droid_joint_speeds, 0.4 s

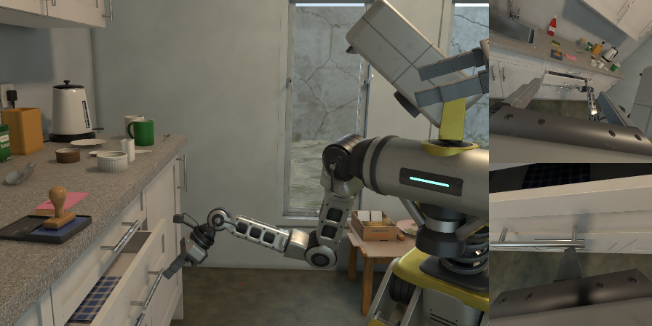R joints -13 16 58 101 -145 66 -20, 289 -620 39, 58 -36 -73, -53 -85 0, 0. L joints 92 43 -23 124 -73 76 40, 297 67 585, 34 -88 -32, -87 -42 24, 110. Torso joints 262. Camera 896 352 613, -66 -72 -22, -74 67 1

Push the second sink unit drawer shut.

[0.33, 0.12, -0.12, -0.34, -0.36, -0.19, 0.25, 1.00, 0.00, 0.00, 0.00, 0.00, 0.00, 0.00, 0.00, 0.00, 0.000]
